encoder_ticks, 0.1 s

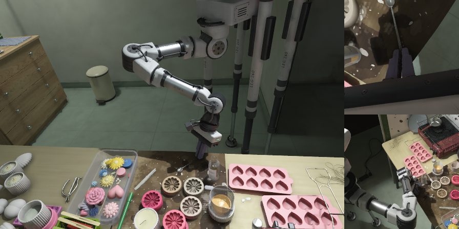R joints 18 97 -109 135 62 -82 -57, 551 239 19, 37 0 -93, -2 -100 0, 5. Torso joints 552. Camera 930 678 682, -42 -67 -61, -79 60 -11
2249,3157,805,3582,2755,1112,1398,5,552

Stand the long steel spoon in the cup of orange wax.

2272,3182,873,3584,2837,1106,1362,0,552
